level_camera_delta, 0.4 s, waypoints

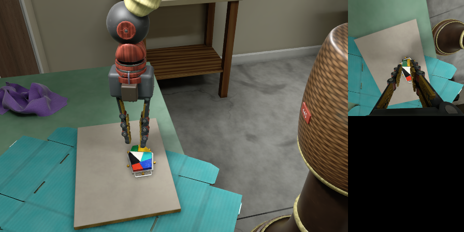R -91 515 592, -2 100 -4, 100 1 -3, 24. Camera 584, 0 61 79, 100 0 0

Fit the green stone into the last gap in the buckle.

R546468476470500512542
